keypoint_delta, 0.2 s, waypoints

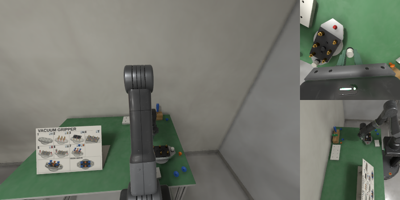R 9 643 549, 1 100 0, -69 1 72, 22. Base. Camera 1601, 0 49 87, 100 0 0

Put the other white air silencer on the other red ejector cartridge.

R488496451487501522509501477 B500500500
